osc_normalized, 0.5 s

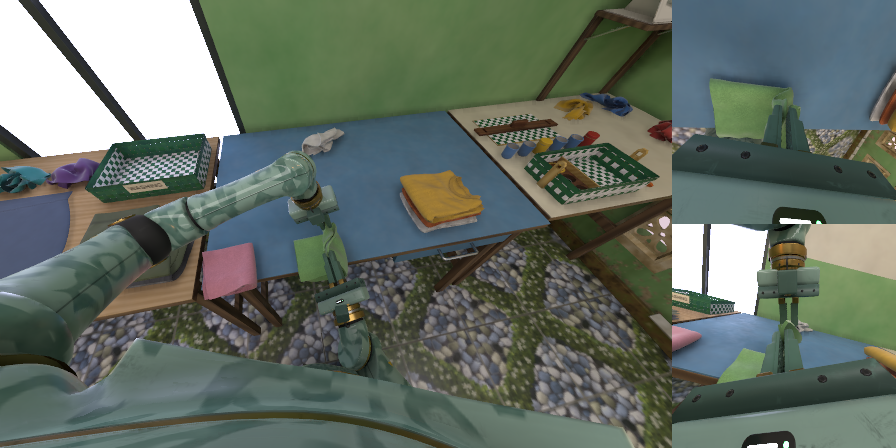R 383 65 880, 87 45 21, 32 -84 45, 4. L 487 94 867, 13 -24 -96, 33 -90 27, 8. Base. Head 9 54. Camera 136 11 1370, 58 9 -81, 15 -99 0

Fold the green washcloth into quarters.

[-0.069, 0.160, -0.110, -0.519, -0.208, 0.004, 1.00, -0.045, 0.124, -0.073, -0.087, -0.026, -0.001, 0.87, 0.000, 0.000, 0.000, 0.000, 0.000]
